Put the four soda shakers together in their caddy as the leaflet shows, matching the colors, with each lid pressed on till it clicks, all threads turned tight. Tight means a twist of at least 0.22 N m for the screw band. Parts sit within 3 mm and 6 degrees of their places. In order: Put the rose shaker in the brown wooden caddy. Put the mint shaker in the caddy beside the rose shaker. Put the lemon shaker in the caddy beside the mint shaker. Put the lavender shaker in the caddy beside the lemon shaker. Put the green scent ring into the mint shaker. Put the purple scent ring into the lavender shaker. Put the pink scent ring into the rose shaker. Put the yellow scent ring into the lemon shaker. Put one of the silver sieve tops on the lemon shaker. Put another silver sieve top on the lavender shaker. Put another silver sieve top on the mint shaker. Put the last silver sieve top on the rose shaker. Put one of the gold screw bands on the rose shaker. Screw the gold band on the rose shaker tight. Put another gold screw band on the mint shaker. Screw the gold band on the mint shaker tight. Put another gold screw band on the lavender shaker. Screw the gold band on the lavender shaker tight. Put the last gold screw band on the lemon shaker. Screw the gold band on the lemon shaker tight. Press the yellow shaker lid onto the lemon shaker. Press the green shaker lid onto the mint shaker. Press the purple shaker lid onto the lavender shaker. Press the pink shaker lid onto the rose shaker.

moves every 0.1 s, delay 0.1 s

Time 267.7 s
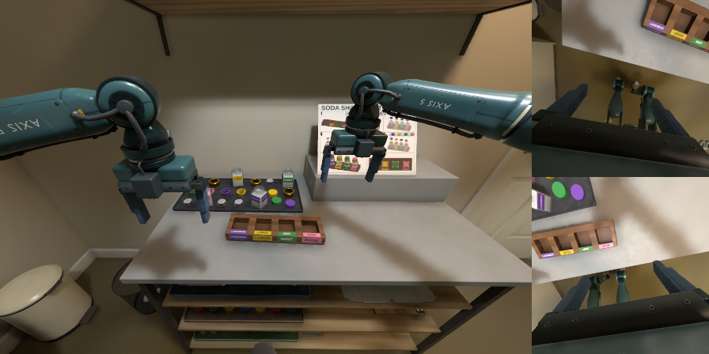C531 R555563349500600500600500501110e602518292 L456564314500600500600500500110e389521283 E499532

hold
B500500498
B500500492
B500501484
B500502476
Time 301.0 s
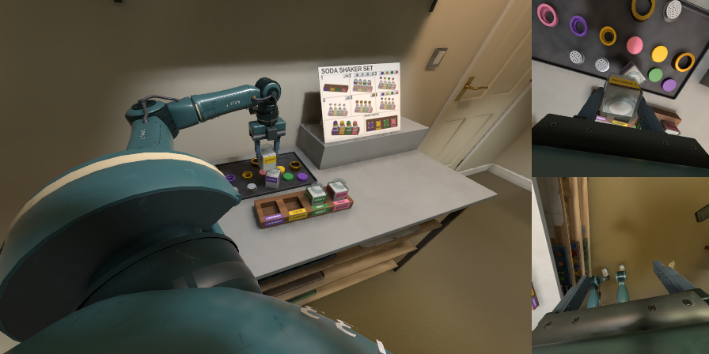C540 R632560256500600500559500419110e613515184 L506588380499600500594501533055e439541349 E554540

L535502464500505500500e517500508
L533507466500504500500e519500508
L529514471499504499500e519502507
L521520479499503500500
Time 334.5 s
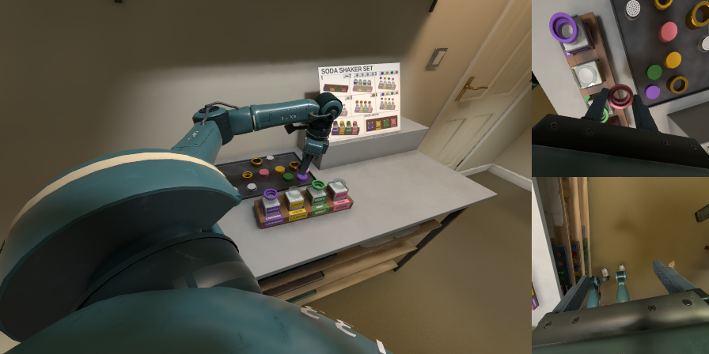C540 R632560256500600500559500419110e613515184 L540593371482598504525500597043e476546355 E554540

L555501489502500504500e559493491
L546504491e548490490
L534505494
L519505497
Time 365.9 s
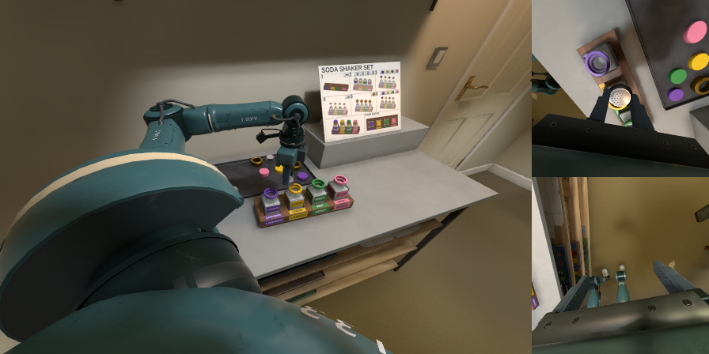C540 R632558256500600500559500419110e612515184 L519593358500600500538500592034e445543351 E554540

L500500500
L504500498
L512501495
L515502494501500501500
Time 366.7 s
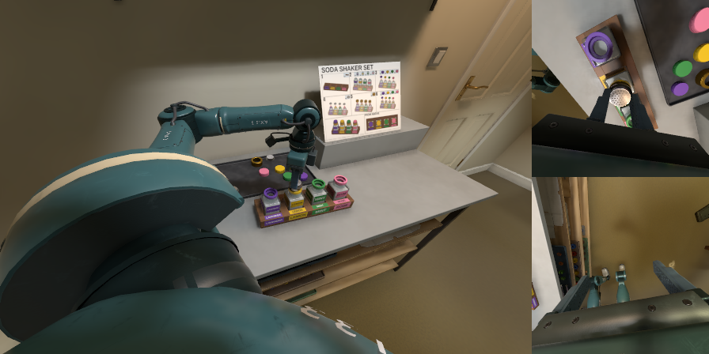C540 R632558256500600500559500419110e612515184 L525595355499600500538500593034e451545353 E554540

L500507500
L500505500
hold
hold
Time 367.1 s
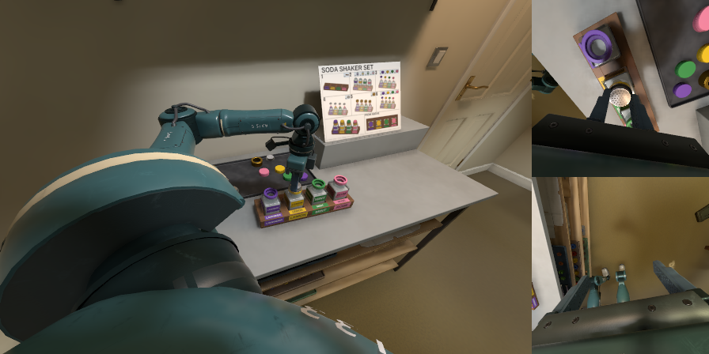C540 R632558256500600500559500419110e612515184 L525597355499600500538500593034e451545353 E554540

L500500500500500500513
hold
hold
hold
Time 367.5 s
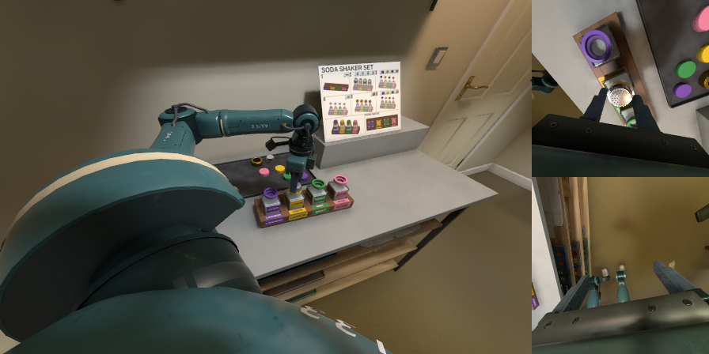C540 R632558256500600500559500419110e612515184 L525597355499600500538500593047e451545353 E554540

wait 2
L497490501
L491482503500501500503
L475485509
L461494515500502500500
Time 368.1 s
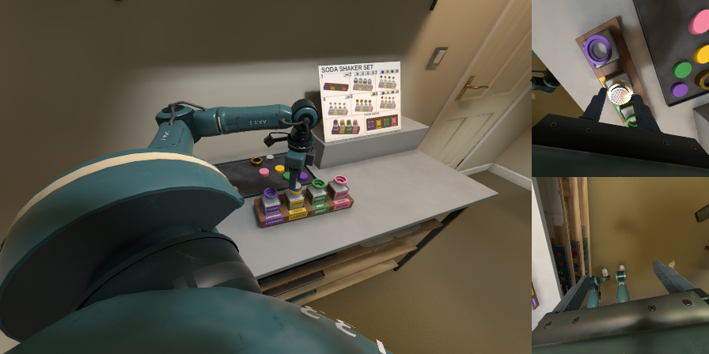C540 R632559256500600500559500419110e612515184 L522593356500600501539500592050e446543351 E554540

L453502518499503500500
L451509519499503500500
L452517518500503500500
L453523517500503500500
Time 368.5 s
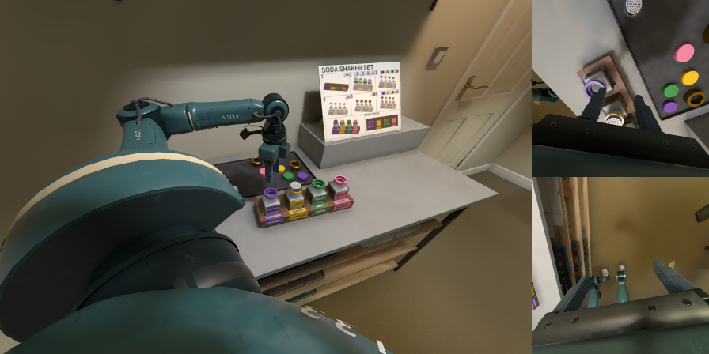C540 R632558256500600500559500419110e612515184 L501594364499600500542500591050e428539342 E554540

L455527517500503500500
L457530517500503500500
L459531516501503500500
L460531515501503500500e486497487
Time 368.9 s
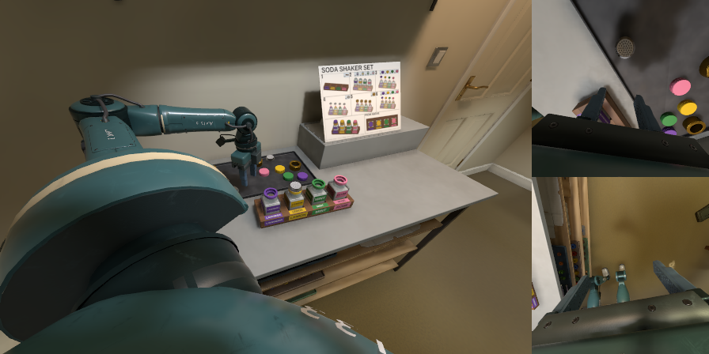C540 R632558256500600500559500419110e612515184 L482607372500600500547501588050e418534334 E554540

L467525512500503500500e491499491
L477518509500502499500
L487510505500501500500
hold
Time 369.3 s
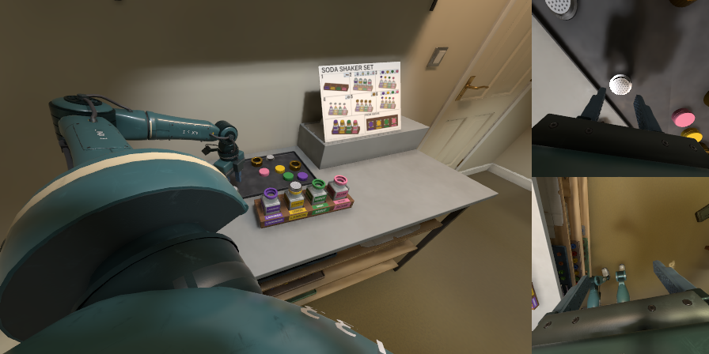C540 R632559256500600500559500419110e612515184 L469617377500600500550500586050e416534332 E554540

hold
hold
L501506500
L501512500
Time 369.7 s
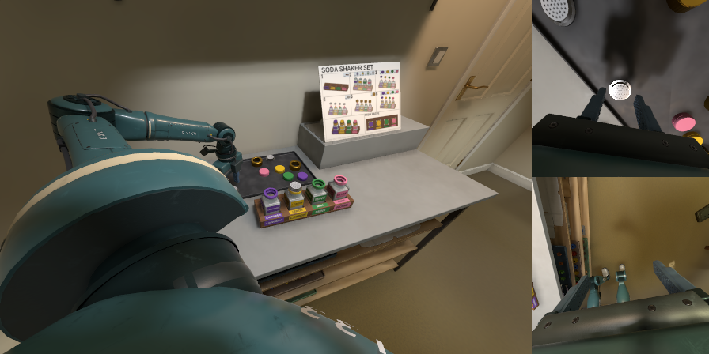C540 R632558256500600500559500419110e612515184 L469618377500600500550500586050e416534332 E554540

L500512500
L500510500501500500500
hold
hold
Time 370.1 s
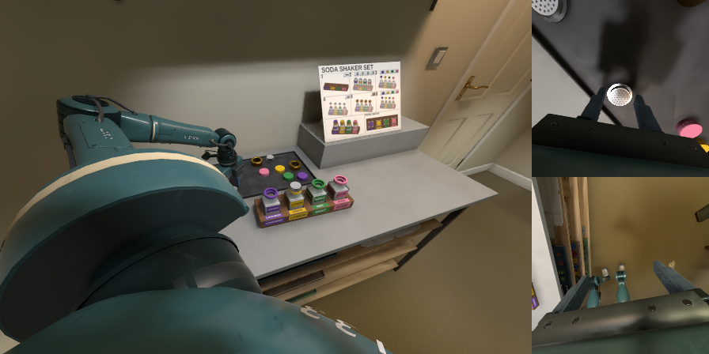C540 R632558256500600500559500419110e612515184 L469622377500600500550500586050e417534333 E554540

L500500500
hold
hold
hold
L500500500500500500472
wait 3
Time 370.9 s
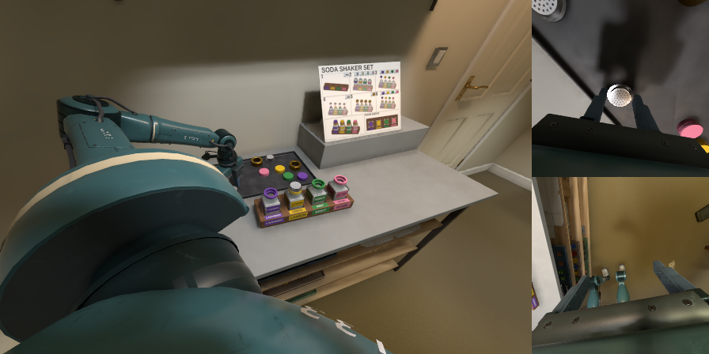C540 R632558256500600500559500419110e612515184 L469622377500600500550500586036e417534333 E554540

hold
hold
L500494500500500500490
L500485500
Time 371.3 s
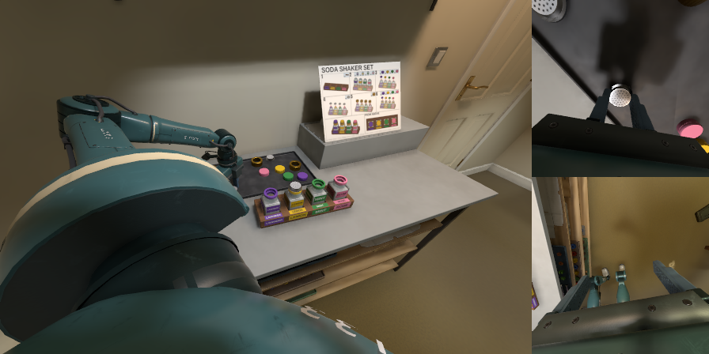C540 R632558256500600500559500419110e612515184 L469622377500600500550500586034e417534333 E554540

L502473498
L506463495
L514461488499499500500
L524465480499495500500
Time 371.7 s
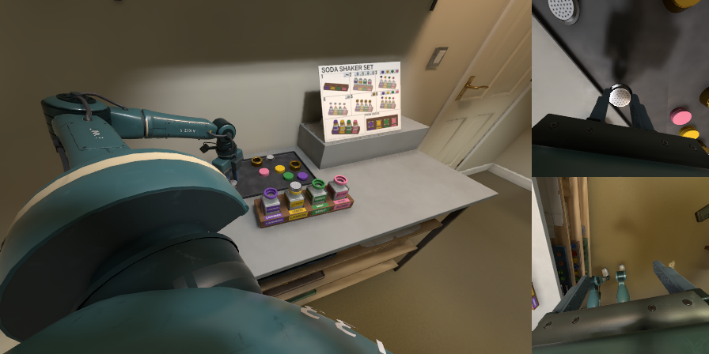C540 R632558256500600500559500419110e612515184 L471609375500600501550499586034e414532330 E554540

L532470474499493500500
L536474471499493500500
L537478469499493500500
L537481469499493500500
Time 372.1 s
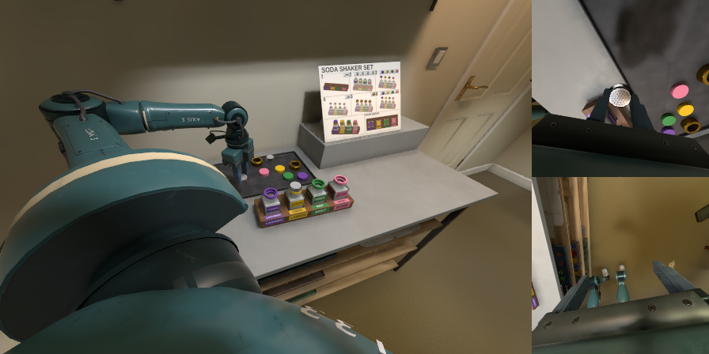C540 R632558256500600500559500419110e612515184 L485596363500600500541500591034e418534334 E554540

L533488473499494500500
L525499479500496500500
L515504487500498500500
L506502495
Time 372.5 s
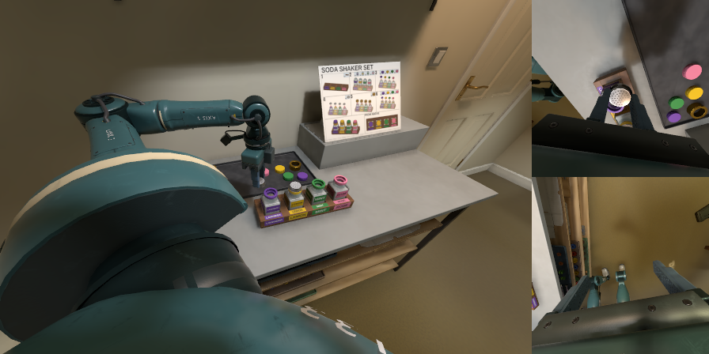C540 R632559256500600500559500419110e612515184 L497592353500600500534500594034e424537340 E554540

hold
hold
L509502498
L517503495
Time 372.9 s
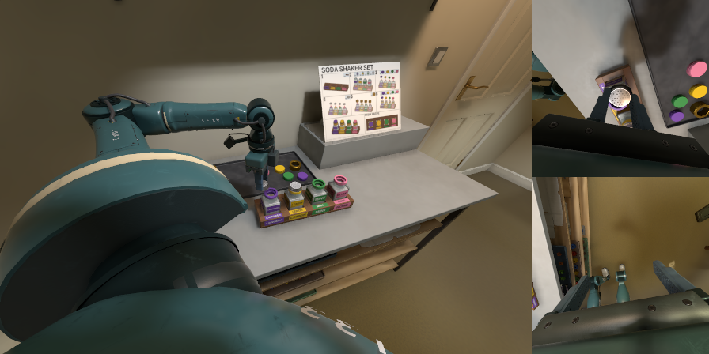C540 R632558256500600500559500419110e612515184 L499593352500600500534500594034e426537341 E554540

L516503495
L511503497
L506505498
L502507499
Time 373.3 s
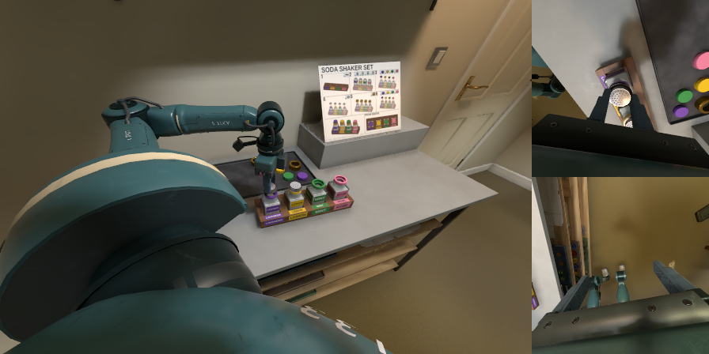C540 R632558256500600500559500419110e612515184 L505594350500600500534500594034e430540344 E554540

L500507500
L500506500
L500504500
hold
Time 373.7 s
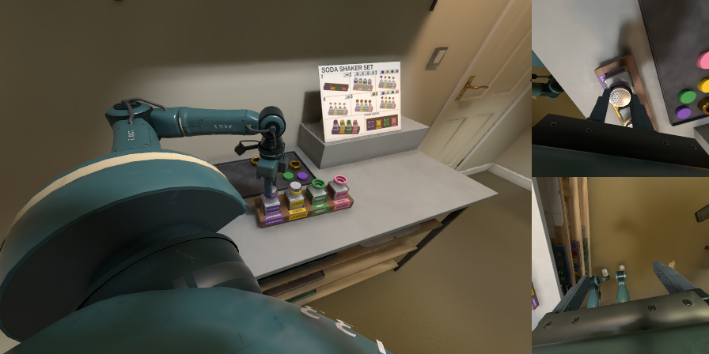C540 R632558256500600500559500419110e612515184 L505597350500600500534500594034e430540344 E554540

hold
hold
L499500500500499501513
hold
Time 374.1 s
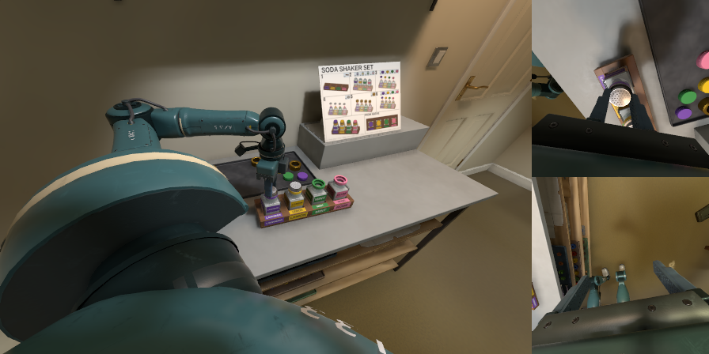C540 R632558256500600500559500419110e612515184 L505597350500600500534500594035e430540344 E554540

L500500500500500500500
hold
hold
hold
L496491501
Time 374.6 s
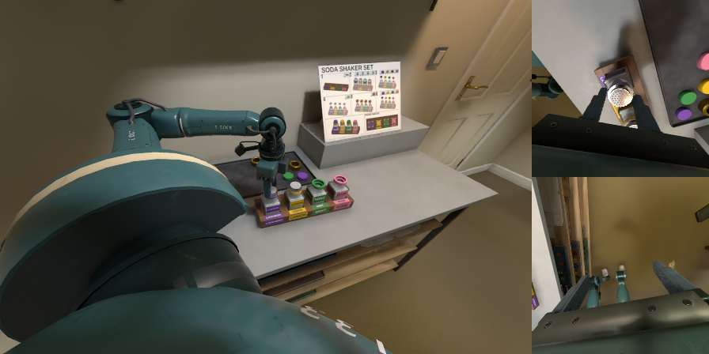C540 R632558256500600500559500419110e612515184 L505597350500600500533500594047e431540344 E554540

L490482502500500500503
L475486505500501500500
L460496509500502500500e466488474
L451506511499502499500
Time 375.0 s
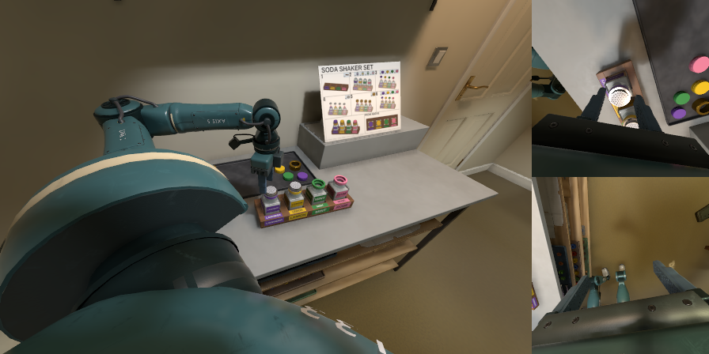C540 R632559256500600500559500419110e612515184 L497592352499600500534500594050e421536337 E554540

L450514511500502499500
L449519511500503500500
L451520511500503500500
L451521510500502500500
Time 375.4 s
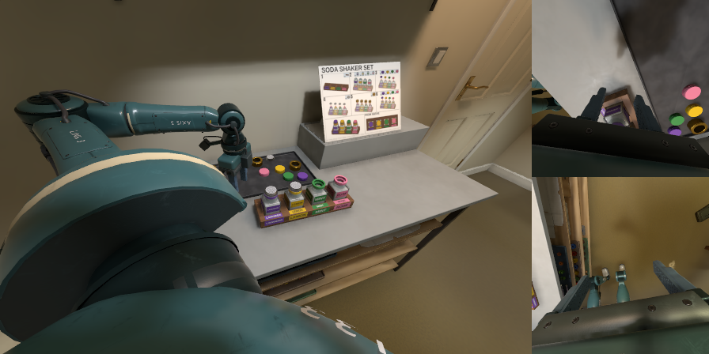C540 R632559256500600500559500419110e612515184 L475598357500600499538500592050e408529321 E554540

L451521510501502500500e485494473
L451522511501503500500
L452522511500503500500
L451522510500502501500
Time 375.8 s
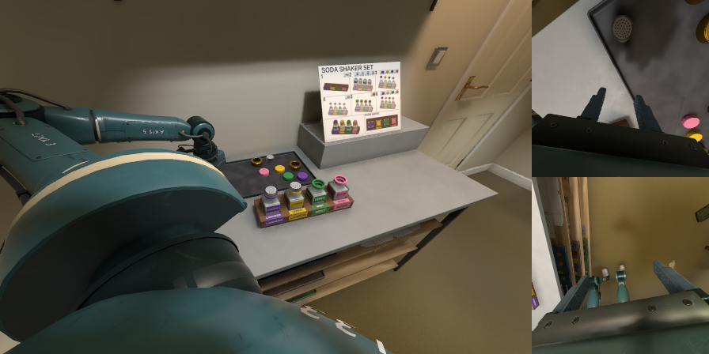C540 R632559256500600500559500419110e612515184 L453608361501600500542500591050e403527311 E554540

L453521510501502501500
L461517508500503500500e496504492
L472512506500503500500
L485506503
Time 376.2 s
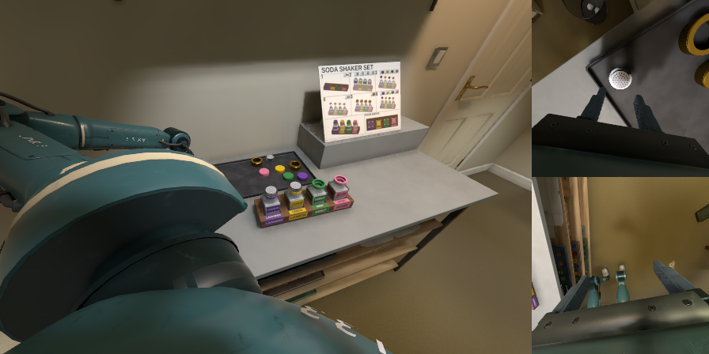C540 R632558256500600500559500419110e612515184 L434616365501600499545501589050e401527308 E554540

hold
L500500500
hold
L501501500
L501505500
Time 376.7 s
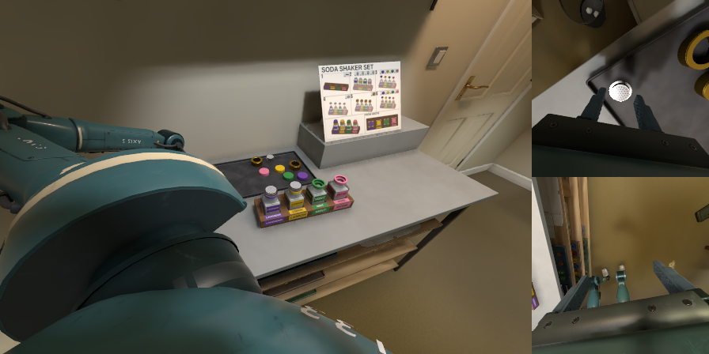C540 R632558256500600500559500419110e612515184 L432617366500600500546500589050e401527308 E554540

L501510500
L501511500
L501509500501500500500
L500505500
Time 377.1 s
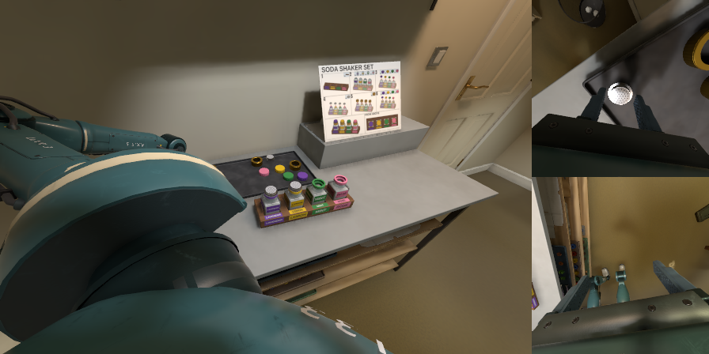C540 R632558256500600500559500419110e612515184 L432621366500600500546500589050e402528310 E554540

hold
hold
L500500500500500500472
hold
hold
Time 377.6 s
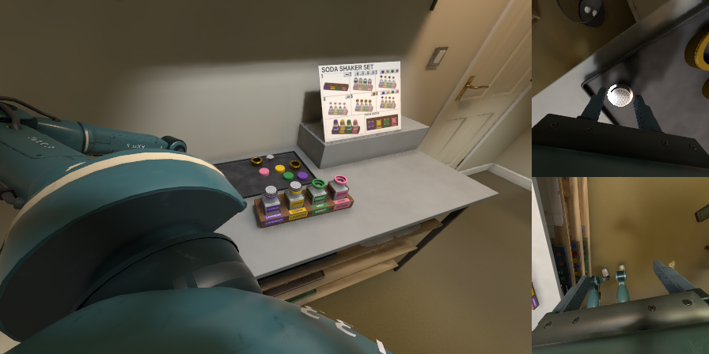C540 R632558256500600500559500419110e612515184 L432622366500600500546500589041e402528310 E554540

hold
hold
hold
L500498500500500500490
L502490500
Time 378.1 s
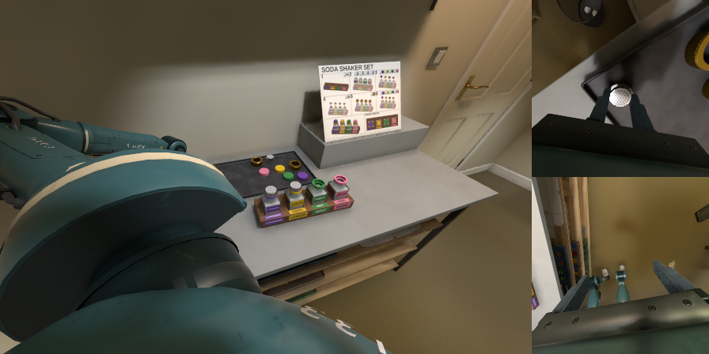C540 R632558256500600500559500419110e612515184 L432622366500600500546500589034e402528310 E554540

L506480499
L519472496e498496494
L533469493
L542472491499499500500
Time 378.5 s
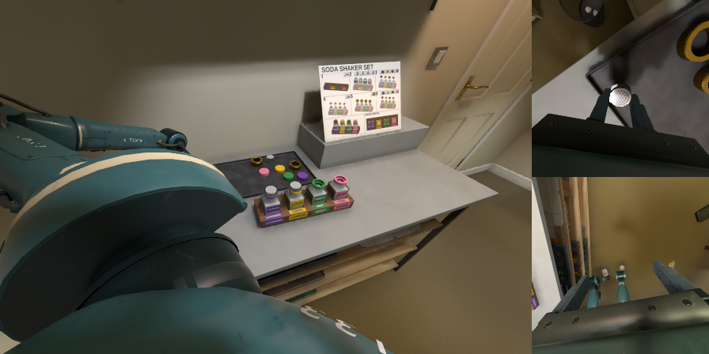C540 R632558256500600500559500419110e612515184 L438612365500600501546499589034e401526308 E554540

L547477490499498500500
L549479490499498500500
L549480489499498500500e509507521
L549480489499498499500e510511523
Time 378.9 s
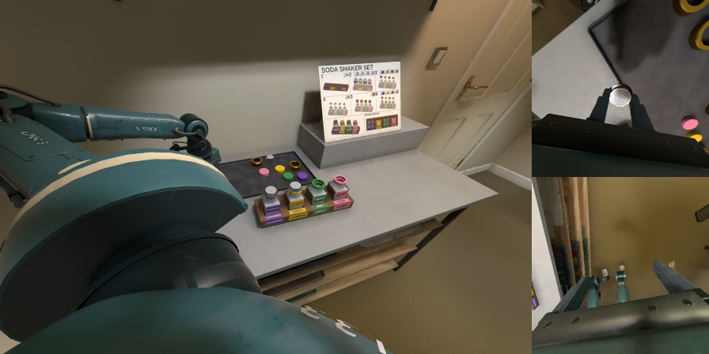C540 R632559256500600500559500419110e612515184 L459602360499600500544500590034e405527315 E554540

L549479490500498499500
L549480490500498500500
L549482489499498500500
L551484489499498500500
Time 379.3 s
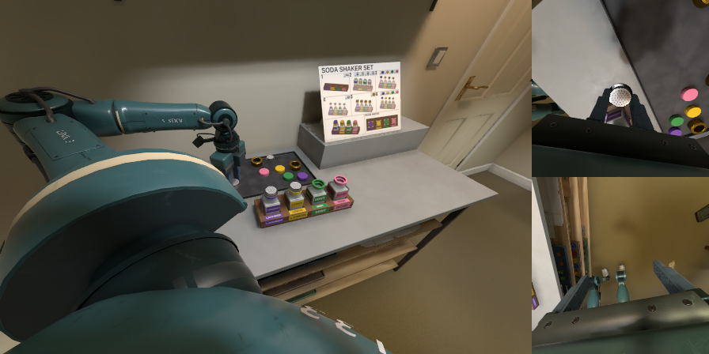C540 R632559256500600500559500419110e612515184 L481593355500600500540500591034e413532329 E554540

L549488489500498500500
L539496491
L528503494500499500500
L514504497
